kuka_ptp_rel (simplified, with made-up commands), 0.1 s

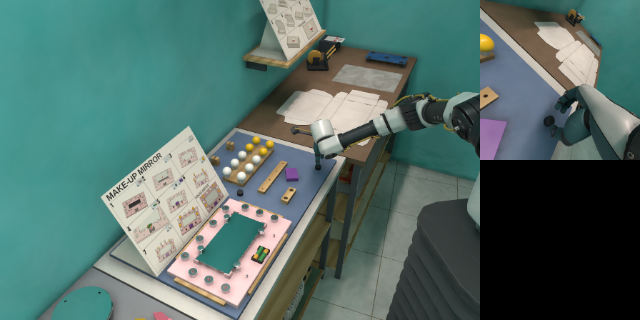R joints -25 62 76 31 -73 119, 185 -719 64, 0 0 -100, -46 -89 0, 31, tips 15 24 124, 23 70 125, 6 70 126, -10 41 66, -21 39 60. Torso joints 455. Base. Camera 630 515 1024, -8 -80 -60, -99 13 -3

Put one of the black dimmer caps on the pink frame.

PTP_REL {A1 1.39, A2 -1.46, A3 -1.10, A4 -1.43, A5 -0.03, A6 -0.97}
GRIP(31.7)
